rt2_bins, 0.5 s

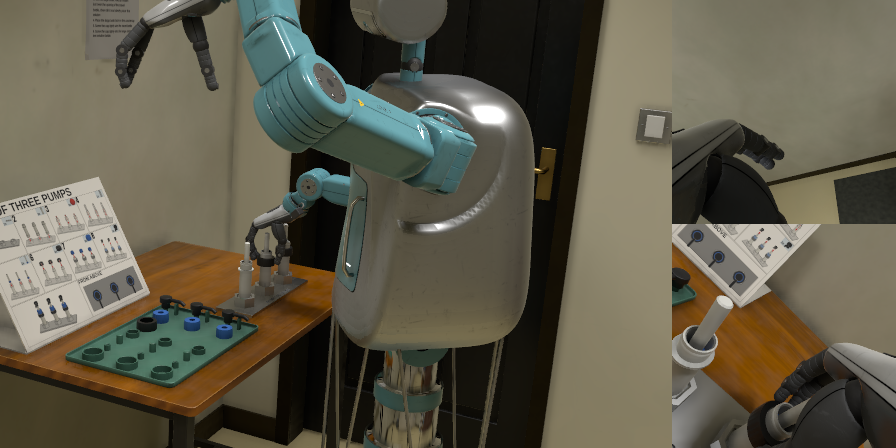R 243 -583 101, 1 -3 -100, 87 -50 3, 45, tips 15 16 125, 21 77 126, 4 76 125. L 433 224 605, 0 0 -100, -100 0 0, 96, tips 15 12 123, 21 -106 124, 4 -106 125. Base. Camera 357 1535 761, -13 -96 -26, -99 11 7

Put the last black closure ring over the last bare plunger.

0 129 128 143 128 128 128 126 128 128 128 128 128 128 128 128 128 128 128 128 128 128 128 0 128 128 128 128 128 128 128 128 128 128 128 128
